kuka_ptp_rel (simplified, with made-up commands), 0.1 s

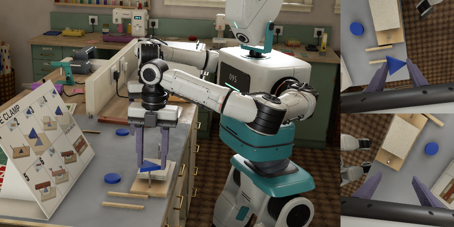R joints 101 15 -84 89 -80 99 -4, 444 -20 152, 0 0 -100, 98 -18 0, 89. L joints 100 40 -83 83 -85 104 -76, 522 242 165, 1 1 -100, -87 50 0, 53. Torso joints 357. Base. Camera 923 1342 732, -36 -87 -34, -93 37 3

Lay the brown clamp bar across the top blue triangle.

R: PTP_REL {A1 -0.31, A2 4.08, A3 0.62, A4 3.34, A5 0.13, A6 0.60, A7 -4.92}
R: GRIP(85.1)
L: PTP_REL {A1 0.17, A2 -1.55, A3 0.39, A4 2.40, A5 0.89, A6 -0.06, A7 4.09}
L: GRIP(46.9)
